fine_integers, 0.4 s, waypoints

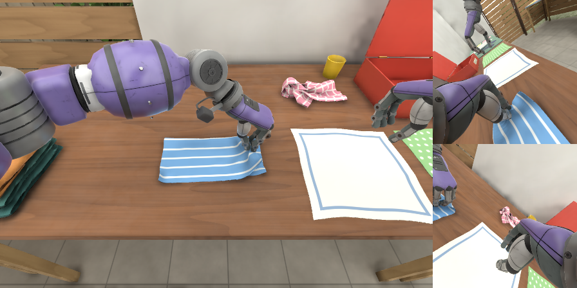R 490 -352 134, 0 0 -100, 99 17 -1, 27, tips 15 26 125, 21 68 126, 4 68 125, -12 68 121. L 516 -88 50, 0 -3 -100, 0 100 -3, 0, tips 14 -36 125, 21 -50 125, 4 -50 125, -12 -47 122. Base. Head 0 49. Camera 190 0 428, 66 0 -75, 0 -100 0
48994,-35221,13356,-20254,-24009,97,2694,1474,2567,12460,2074,6751,12579,408,6772,12533,-1226,6804,12146,51591,-8834,5034,-10,-31381,512,0,1430,-3642,12525,2059,-4968,12528,358,-5034,12496,-1237,-4713,12208,0,0,0,-9,8508

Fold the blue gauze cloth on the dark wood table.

49002,-35203,13373,-20249,-24007,92,2700,1470,2544,12450,2068,6812,12544,405,6702,12494,-1223,6741,12140,51888,-9827,2513,-16,-31424,128,0,1657,-5430,11918,1998,-4196,12205,391,-4751,12342,-1234,-4751,12202,11,25,0,-9,8507
